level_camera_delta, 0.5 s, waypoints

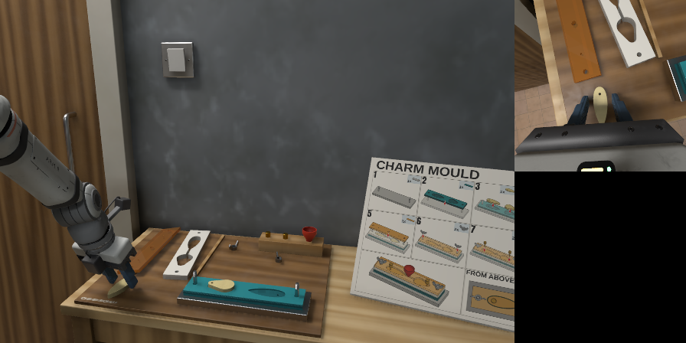R -290 469 799, 16 91 39, 93 0 -38, 42. Base. Camera 498, 0 28 96, 100 0 0

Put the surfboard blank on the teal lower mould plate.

R500501500500500500476 B500500500
